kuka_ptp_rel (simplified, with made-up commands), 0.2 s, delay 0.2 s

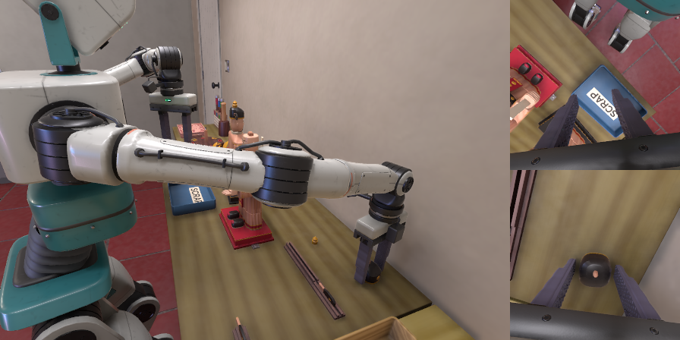R joints 83 41 -102 41 -81 75 -89, 588 -449 17, 0 0 -100, 100 -2 0, 65. L joints 109 29 -85 124 -69 93 -44, 305 76 237, 0 0 -100, -65 76 0, 57. Torso joints 338. Base. Camera 58 -704 518, 52 75 -41, 83 -56 1

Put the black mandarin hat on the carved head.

R: PTP_REL {A1 -0.01, A2 -0.03, A3 0.01, A4 -0.05, A5 0.00, A6 -0.02, A7 -0.01}
R: GRIP(37.9)
